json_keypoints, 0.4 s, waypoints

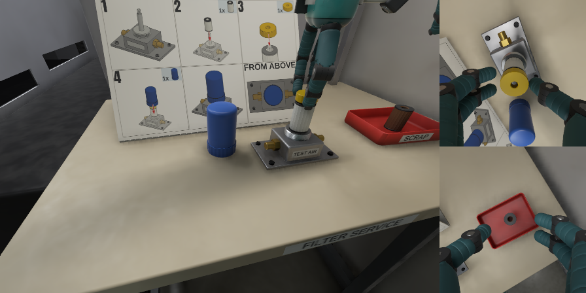R 553 -394 202, 38 -11 -92, -28 -96 1, 52, tips 0 -35 145, 12 34 147, -12 34 146. L 489 -138 116, 0 0 -100, -97 23 0, 38, tips 0 28 145, 12 -27 146, -12 -27 147. Base. Head 0 35. Camera 196 0 219, 82 0 -58, 0 -100 0
{"right": {"points": [507.7, -380.0, 312.2, 562.8, -359.3, 201.6, 542.8, -428.1, 202.0], "thumb": [0.0, -34.8, 145.1], "index": [11.5, 33.8, 146.6], "middle": [-11.5, 34.0, 146.4]}, "left": {"points": [488.8, -138.3, 235.6, 460.5, -131.6, 115.6, 517.3, -145.2, 115.7], "thumb": [0.0, 28.2, 145.1], "index": [11.5, -27.3, 146.3], "middle": [-11.5, -27.3, 146.7]}, "base": [0.0, 0.0, 0.000], "head": [-0.001, 0.618]}

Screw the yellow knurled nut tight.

{"right": {"points": [507.7, -380.0, 311.9, 562.8, -359.2, 201.4, 542.8, -428.1, 201.8], "thumb": [0.0, -35.0, 145.1], "index": [11.5, 34.0, 146.5], "middle": [-11.5, 34.1, 146.3]}, "left": {"points": [489.1, -137.0, 236.0, 468.0, -153.4, 116.0, 511.0, -121.8, 116.0], "thumb": [0.0, 29.1, 145.1], "index": [11.5, -22.7, 145.8], "middle": [-11.5, -21.3, 146.2]}, "base": [0.0, -0.1, 0.000]}
